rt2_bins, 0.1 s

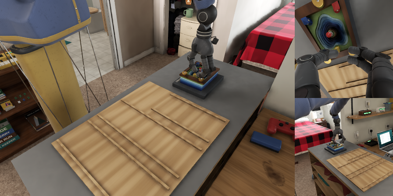R 831 62 959, 1 0 -100, 77 -64 1, 24, tips 0 -27 163, 15 20 160, -15 20 160. Camera 953 -728 1438, -35 69 -63, 91 42 -4

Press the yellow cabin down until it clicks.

0 126 123 141 128 128 128 215 128 131 126 128 128 128 128 128 128
